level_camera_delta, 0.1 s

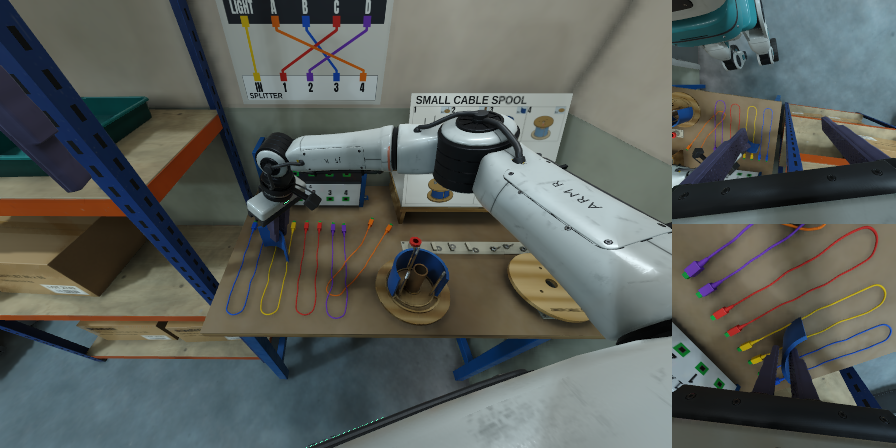R -155 453 402, -20 97 14, -59 0 -80, 18. L -307 114 154, 0 100 0, -96 0 -28, 128. Base. Camera 518, 0 72 70, 100 0 0

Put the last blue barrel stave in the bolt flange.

R500500500500500500482 L500500500 B500500500
